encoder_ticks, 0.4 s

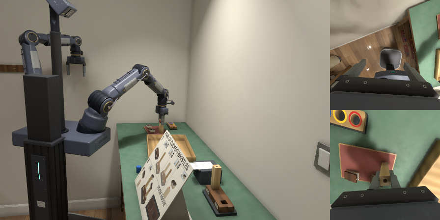R joints 17 56 -13 59 -9 58 26, 580 -431 92, 0 0 -100, -71 -70 0, 25. L joints -21 13 3 85 -19 90 25, 418 156 427, 0 0 -100, 0 -100 0, 110. Torso joints 581. Base. Camera -1293 -873 671, 95 21 -24, 23 -97 4
2241,2683,1899,2720,1951,2705,2340,25,1811,2198,2080,3016,1832,3073,2333,110,581,0,0,2048

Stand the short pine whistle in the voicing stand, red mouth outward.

2235,2675,1895,2727,1948,2704,2344,13,1811,2198,2080,3017,1832,3072,2333,110,581,0,0,2048
